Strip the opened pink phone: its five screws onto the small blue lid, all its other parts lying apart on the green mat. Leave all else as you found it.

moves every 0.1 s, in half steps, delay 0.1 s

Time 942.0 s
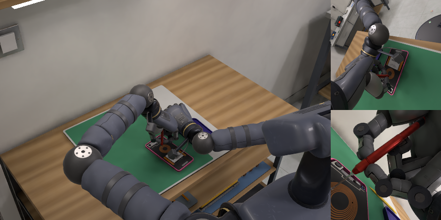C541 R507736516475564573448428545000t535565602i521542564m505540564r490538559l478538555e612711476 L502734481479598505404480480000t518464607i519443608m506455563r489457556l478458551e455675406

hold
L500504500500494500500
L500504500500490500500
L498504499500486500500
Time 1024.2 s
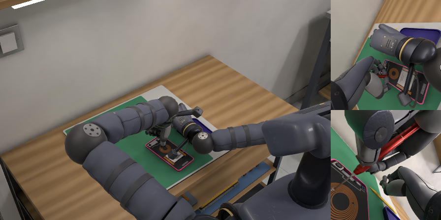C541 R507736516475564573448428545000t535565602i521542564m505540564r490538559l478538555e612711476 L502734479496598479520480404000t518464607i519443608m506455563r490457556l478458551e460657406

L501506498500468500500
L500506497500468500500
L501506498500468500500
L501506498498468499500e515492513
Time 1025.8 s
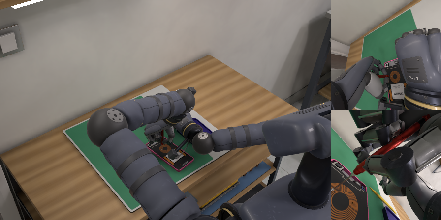C541 R507736516475564573448428545000t535565602i521542564m505540564r490538559l478538555e612711476 L503734479515598484590480461000t518464607i519443608m506455563r490457556l478458551e471655417

L501504498500468500500
L503506500500468500500
L503506500500468500500
L501504498498468499500
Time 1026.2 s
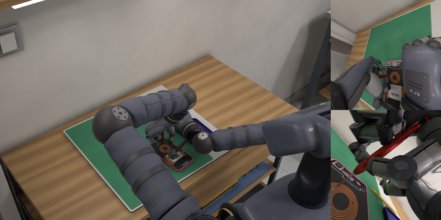C541 R507736516475564573448428545000t535565602i521542564m505540564r490538559l478538555e612711476 L503734479518598489597480484000t518464607i519443608m506455563r490457556l478458551e473655419

L502506501498468499500
L502506501500468500500e514502511
L501504498500468500500
L501506498498470499500
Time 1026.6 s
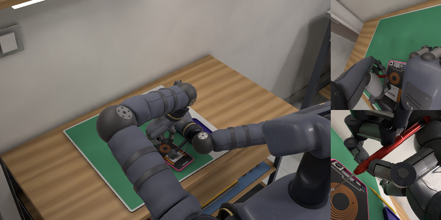C541 R507736516475564573448428545000t535565602i521542564m505540564r490538559l478538555e612711476 L503734479521598494598480507000t518464607i519443608m506455563r490457556l478458551e475656421

L502506501498476499500
L502504501500484500500
L500506500500490500500
hold
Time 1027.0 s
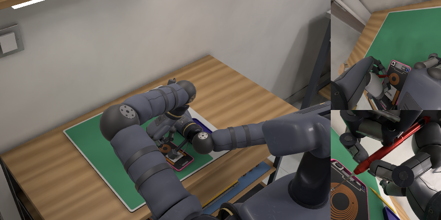C541 R507736516475564573448428545000t535565602i521542564m505540564r490538559l478538555e612711476 L504734479522598497595480524000t518464607i519443608m506455563r490457556l478458551e477657422

hold
hold
hold
hold
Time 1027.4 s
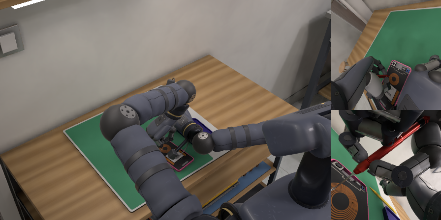C541 R507736516475564573448428545000t535565602i521542564m505540564r490538559l478538555e612711476 L503734479522598498594479526000t518464607i519443608m506455563r490457556l478458551e477657422

L503500500t501491495i500505498
L503498500498504499500
L500496500498516499500
L498494499498530499500t501493496i501505498
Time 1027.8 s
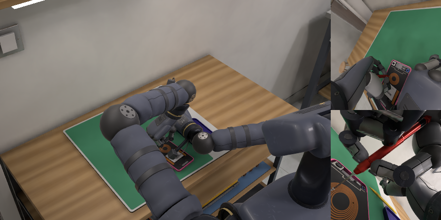C541 R507736516475564573448428545000t535565602i521542564m505540564r490538559l478538555e612711476 L504734479522597497595479525000t518464607i518443608m506455563r490457556l478458551e477657422

L497494500500552500500i501504498
L497494500500570500500e483484480
L499496502500586500500
L497498503500594500500i501505498
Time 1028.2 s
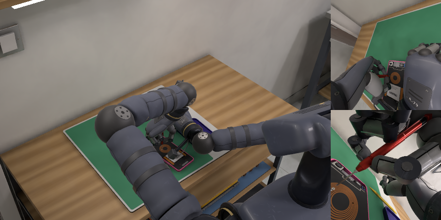C541 R507736516475564573448428545000t535565602i521542564m505540564r490538559l478538555e612711476 L503733479520597488597479490000t518464607i519443608m506455563r490457556l478458551e474655419

L499500502500596500500t501492496e463498467
L499500502500598500500i501506497
L500500503500598500500e459500458
L500500503501598498500
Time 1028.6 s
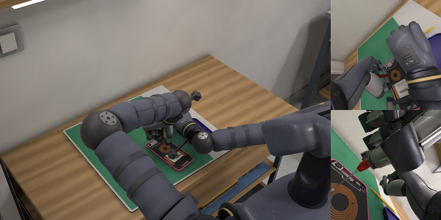C541 R507736516475564573448428545000t535565602i521542564m505540564r490538559l478538555e612711476 L502733479507597478566479428000t519464607i519443608m506455563r490457556l478458551e466655412

L502498501501598498500
L500500500500598500500e467520468
L502500501500596500500
L500500503500594500500
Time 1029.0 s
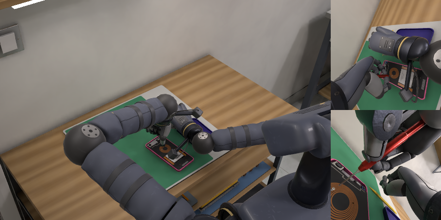C541 R507736516475564573448428545000t535565602i521542564m505540564r490538559l478538555e612711476 L502733479491597479500479402000t519464607i519443608m506455563r490457556l478458551e458658405

L502500501500594500500
L502500501501594498500e490532497
L502500501501596498500
L502502501502598501500
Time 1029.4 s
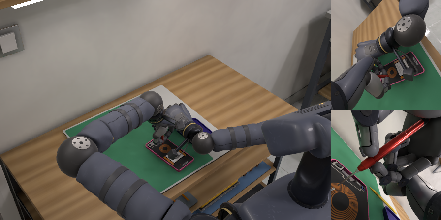C541 R507736516475564573448428545000t535565602i521542564m505540564r490538559l478538555e612711476 L502733480480597490436479426000t519464607i519443608m506455563r490457556l478458551e454665402

L503504500502590501500
L503502500500576500500
L501502498500558500500e515514523
L501502498500540500500
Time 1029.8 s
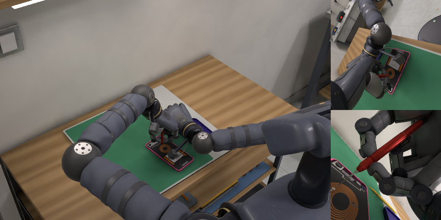C541 R507736516475564573448428545000t535565602i521542564m505540564r490538559l478538555e612711476 L502733481478597505404479480000t519464607i519443608m506455563r490457556l478458551e456673406

L500502500500520500500
L500502500500504500500
L500500500500494500500
L500500500500490500500
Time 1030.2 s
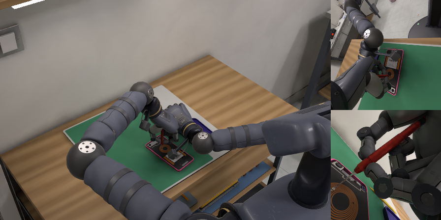C541 R507736516475564573448428545000t535565602i521542564m505540564r490538559l478538555e612711476 L502734481480597509402480498000t519464607i519443608m506455563r490457556l478458551e457674408

L500500500500488500500
L500502500500488500500
L498502499500486500500
L498502499500486500500
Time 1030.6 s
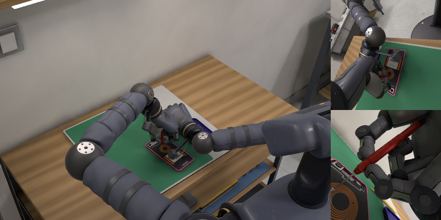C541 R507736516475564573448428545000t535565602i521542564m505540564r490538559l478538555e612711476 L502734481479598507403480490000t519464607i519443608m506455563r490457556l478458551e457674407

L500502500500488500500
L500502500499490502500
L500502500499492502500
hold
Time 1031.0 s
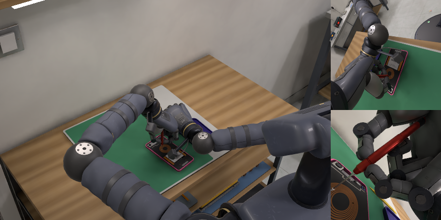C541 R507736516475564573448428545000t535565602i521542564m505540564r490538559l478538555e612711476 L502734481478597505404480481000t519464607i519443608m506455563r490457556l478458551e456673406

hold
hold
hold
L500504500500496500500
